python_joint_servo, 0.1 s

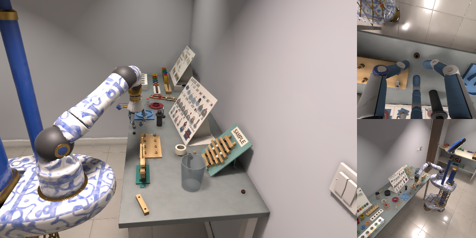R joints -41 58 45 74 -42 65 19, 300 517 62, 1 -1 -100, 34 94 0, 34, tips 0 -26 147, 22 12 146, -21 12 146. Torso joints 572. Base. Camera 340 -676 701, 15 88 -45, 99 -14 5
arm.servo_j([-0.707, 1.016, 0.787, 1.288, -0.737, 1.132, 0.336])
arm.gripper.move(0.034)
arm.move_thumb(0.000, -0.026, 0.147)
arm.move_index(0.022, 0.012, 0.146)
arm.move_middle(-0.021, 0.012, 0.146)
torso.move(0.572)
base.move(0.000, 0.000, 0.000)

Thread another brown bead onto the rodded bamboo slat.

arm.servo_j([-0.715, 1.026, 0.778, 1.299, -0.744, 1.111, 0.351])
arm.gripper.move(0.032)
arm.move_thumb(0.000, -0.023, 0.146)
arm.move_index(0.020, 0.012, 0.146)
arm.move_middle(-0.020, 0.011, 0.146)
